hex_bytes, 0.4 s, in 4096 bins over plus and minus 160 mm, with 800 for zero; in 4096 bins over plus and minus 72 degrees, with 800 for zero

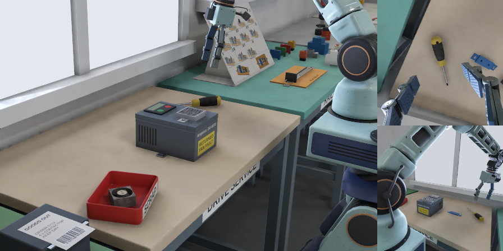R 85 428 1715, -20 98 -5, 25 0 -97, 90. Base. Camera 593, 1 36 93, 100 -3 0

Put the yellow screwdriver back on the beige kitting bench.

done
